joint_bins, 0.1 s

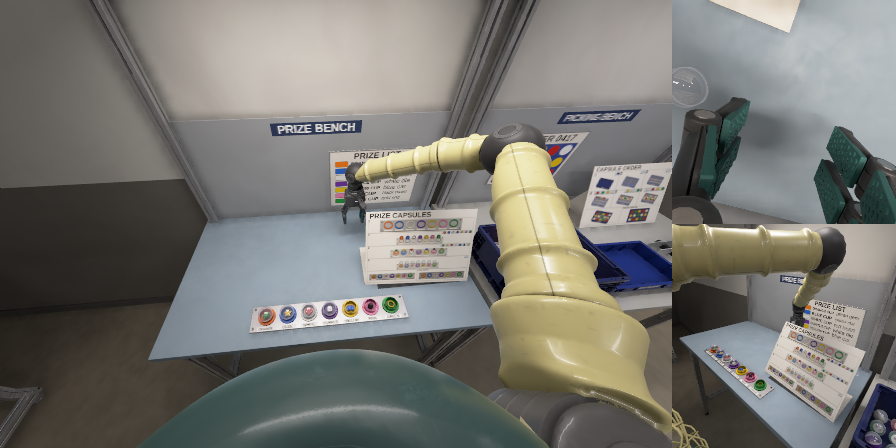R joints 100 32 51 83 106 59 -134, 846 -215 111, -1 0 -100, 6 100 0, 66. Torso joints 835. Base. Camera 130 -14 825, 69 -12 -71, -17 -99 0

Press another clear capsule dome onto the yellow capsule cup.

126 132 129 121 130 129 117 150 128 128 128 128
